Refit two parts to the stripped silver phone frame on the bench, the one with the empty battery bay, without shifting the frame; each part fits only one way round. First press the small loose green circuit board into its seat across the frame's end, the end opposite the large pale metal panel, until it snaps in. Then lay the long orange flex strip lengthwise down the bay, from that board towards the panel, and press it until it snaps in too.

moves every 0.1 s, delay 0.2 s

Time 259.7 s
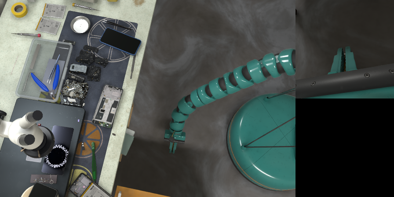C571 R538946326490575434401500515006e581860385

R501481500e501482500
R501480500e501482500
R501481500e501482499
R500479500e500481500
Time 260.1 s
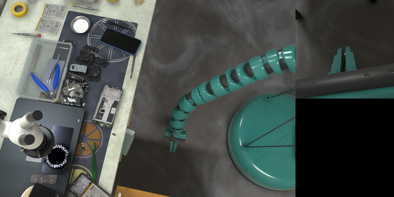C571 R538938326490575434401500515006e581851385

R500480499e501482499
R500480500e500481500
R500481500e500481500
R500482500e501483499
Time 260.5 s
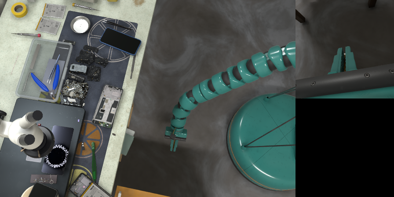C571 R538930326490575434401500515006e581843385

R501482500e501483499
R501480500e501482500
R500479500e501481500
R500480500e501482499
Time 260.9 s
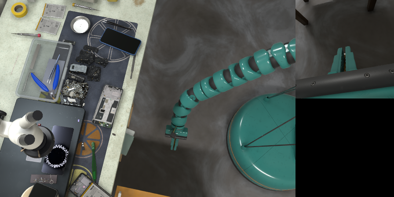C571 R538922326490575434401500515006e581835385

R501484499e503485496
R501488500e505492494
R501494500e504496495
R500497500500500501500
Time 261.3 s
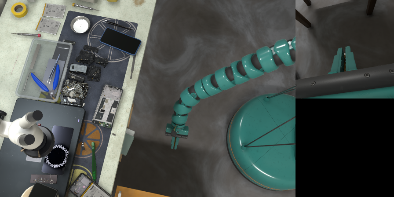C571 R538915326491575434401500514006e582829383

hold
hold
R500499500
hold
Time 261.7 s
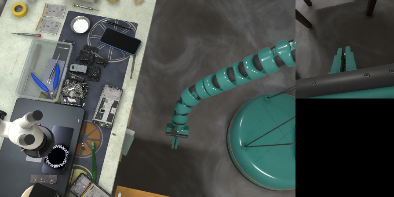C571 R538915326490574434401500514006e583829383

R500499500
Re504504499
Re508508498
Re510510497
Re508509497
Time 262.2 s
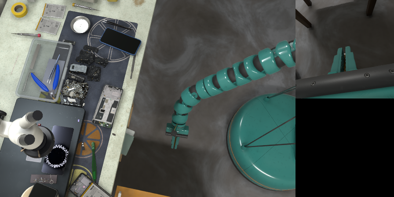C571 R538915326490574434401499514006e584830383

hold
Re503503496
hold
hold
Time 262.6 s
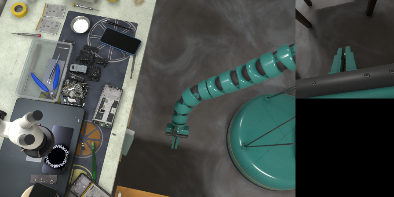C571 R538915326490574434401500514006e587833382

R497491499498502501500
R495482498496503501500
R495476498495503502500
R494473497494504503500
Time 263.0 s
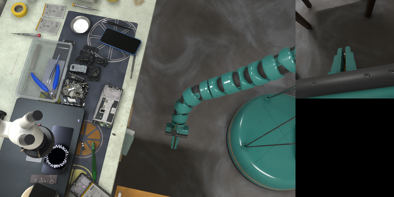C571 R537911326488573432401500517006e590835382

R493468497493505503500
R493464497493505503500
R490459498493505504500e510500513
R491456498493505504500e508497514
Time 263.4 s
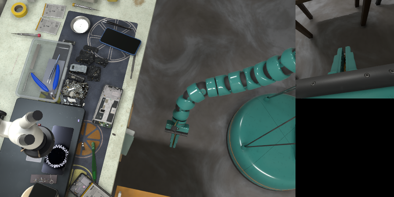C571 R534898325481567428403497523006e597839385

R491453498494505504500e507495512
R491451499496505504500
R492450500498504503500
R493450501499504503500
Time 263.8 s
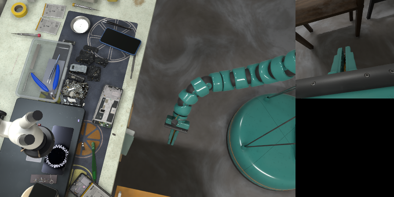C571 R530879325472560425405493530006e601836390

R493450503500505502500
R492449504501505502500
R492448504502504503500
R493449505502504503500
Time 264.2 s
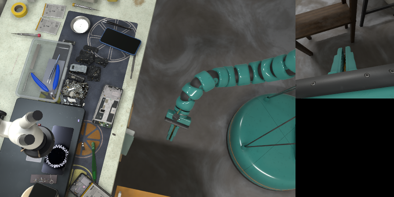C571 R527859326465560428408490537006e600831392

R493448505502504503500e488476506
R492448506502503502500
R493449506502502502500
R492449506502502503500
